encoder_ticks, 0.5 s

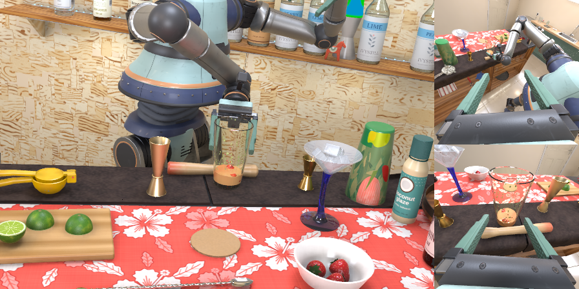R joints 108 40 -134 125 -136 109 144, 444 -354 74, 50 -76 -42, -84 -55 0, 80. L joints 71 39 -21 110 -60 88 5, 352 83 353, -5 -89 -45, -94 -11 32, 80. Torso joints 395. Camera 1097 -1381 576, -52 77 -38, 80 59 10
3282,2504,520,3472,496,3285,3692,80,2855,2489,1811,3295,1364,3053,2110,80,395

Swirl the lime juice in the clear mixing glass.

3273,2555,460,3390,412,3179,3647,80,2855,2488,1811,3295,1364,3053,2111,80,395
